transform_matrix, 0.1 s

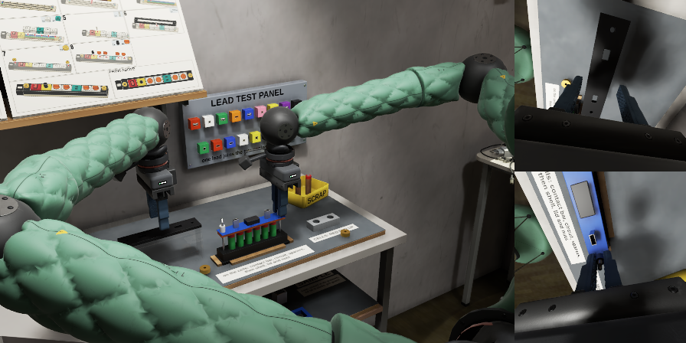R 734 -96 105, 0 1 -100, 98 -18 0, 12. L 835 172 138, 0 0 -100, 98 -18 0, 55. Camera -71 626 656, 72 -58 -39, -64 -77 -3
right matrix: 0.176 0.984 0.004 0.734 0.984 -0.176 0.006 -0.096 0.007 0.002 -1.000 0.105; gripper: 0.012
left matrix: 0.180 0.984 0.000 0.835 0.984 -0.180 0.000 0.172 0.000 0.000 -1.000 0.138; gripper: 0.055

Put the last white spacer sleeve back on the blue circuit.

right matrix: 0.185 0.983 0.003 0.734 0.983 -0.185 0.006 -0.096 0.007 0.002 -1.000 0.104; gripper: 0.027
left matrix: 0.179 0.984 0.000 0.834 0.984 -0.179 -0.002 0.173 -0.002 0.001 -1.000 0.131
